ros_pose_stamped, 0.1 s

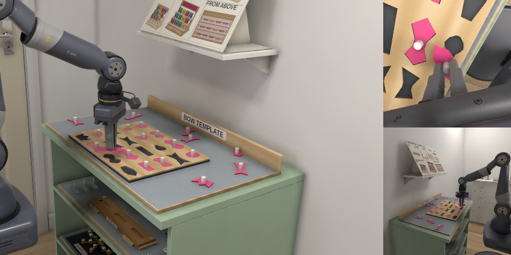R 399 -35 63, 1 1 -100, -78 -63 -1, 11. Base. Camera -185 -1150 568, 58 74 -34, 80 -60 5
pose: {position: {x: 0.3987, y: -0.0346, z: 0.0630}, orientation: {x: -0.903, y: 0.429, z: -0.001, w: 0.004}}
gripper: {position: 0.0112}
base: {forward: 0.0000, left: 0.0000, turn_left: 0.000}

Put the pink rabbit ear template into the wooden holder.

pose: {position: {x: 0.3973, y: -0.0558, z: 0.0627}, orientation: {x: -0.867, y: 0.499, z: 0.001, w: 0.000}}
gripper: {position: 0.0069}
base: {forward: -0.0001, left: -0.0002, turn_left: 0.000}
